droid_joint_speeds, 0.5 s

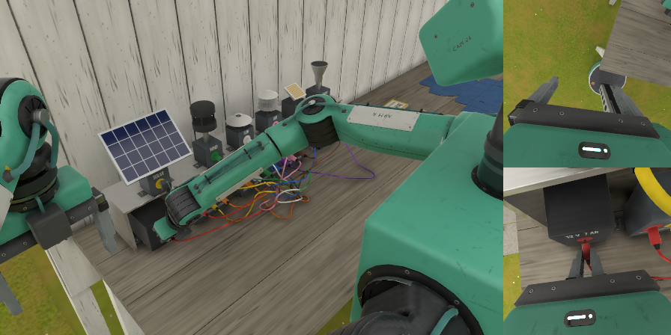R joints 83 0 -113 65 57 -60 87, 741 63 56, 54 -4 -84, -7 -100 0, 13. L joints 119 74 -84 119 -66 115 -130, 413 390 453, 0 0 -100, 0 -100 0, 110. Torso joints 725. Base. Camera 18 453 814, 58 -58 -57, -73 -68 -5

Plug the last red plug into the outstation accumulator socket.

[-0.03, -0.04, 0.03, -0.16, 0.03, 0.04, -0.11, 1.00, -0.01, -0.01, -0.01, -0.01, -0.01, 0.00, -0.01, 0.00, 0.000, -0.001, 0.000, -0.001]
